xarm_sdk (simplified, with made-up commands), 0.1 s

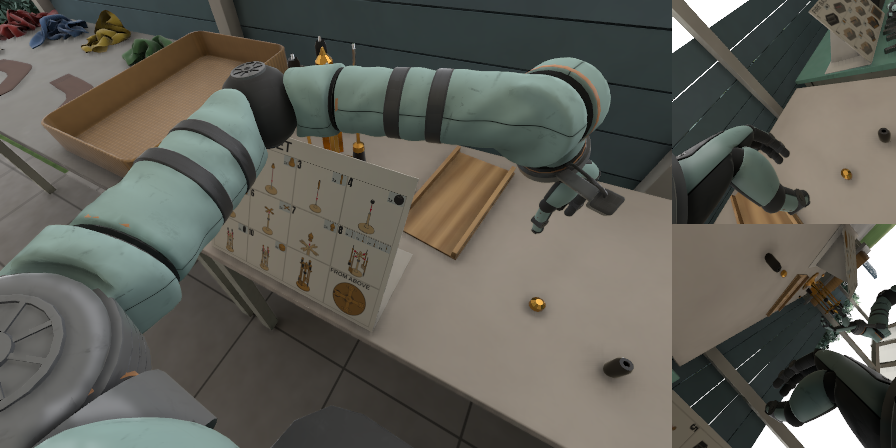R 461 -438 229, 97 -26 -2, 26 96 -5, 16, tips 13 25 105, 20 54 105, 6 53 105. L 518 -37 237, -9 -8 -99, -89 45 5, 46, tips 12 -10 104, 18 -69 106, 4 -69 105. Base. Head 32 44. Camera 153 43 595, 48 39 -79, 52 -85 -10
right.set_servo_cartesian([460.6, -438.4, 228.6, -106.1, 86.8, -121.1])
right.set_gripper_position(167)
right.move_thumb(12.8, 25.2, 104.6)
right.move_index(19.8, 54.0, 105.4)
right.move_middle(5.7, 53.4, 105.2)
left.set_servo_cartesian([517.6, -37.3, 237.3, 177.4, -6.3, -116.3])
left.set_gripper_position(483)
left.move_thumb(12.4, -10.5, 104.4)
left.move_index(17.6, -68.7, 105.5)
left.move_middle(3.8, -69.0, 105.0)
base.move(0.0, 0.0, 0.0)
head.move(32.0, 43.5)

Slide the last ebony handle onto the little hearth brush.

right.set_servo_cartesian([460.6, -438.5, 228.5, -103.7, 86.8, -118.6])
right.set_gripper_position(166)
right.move_thumb(12.5, 25.2, 104.8)
right.move_middle(5.6, 53.7, 105.2)
left.set_servo_cartesian([505.7, -79.9, 208.6, 179.3, -1.7, -122.4])
left.set_gripper_position(486)
left.move_thumb(12.5, -10.2, 104.4)
left.move_index(17.6, -69.0, 105.5)
head.move(31.9, 43.5)
